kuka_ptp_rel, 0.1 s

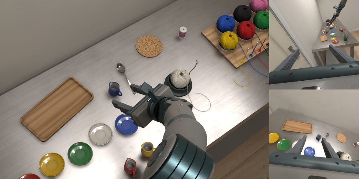R joints -15 129 -50 92 59 33 -128, 509 -760 188, 74 4 -67, 14 -99 10, 65. L joints 36 20 -9 126 -103 78 -28, 576 43 280, 34 -91 -24, -93 -29 -25, 128. Torso joints 673. Camera 16 -310 1354, 37 -36 -86, -60 -80 8

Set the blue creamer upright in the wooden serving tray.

R: PTP_REL {A1 -5.77, A2 -1.66, A3 3.46, A4 -5.49, A5 -2.55, A6 2.66, A7 3.83}
R: GRIP(61.9)
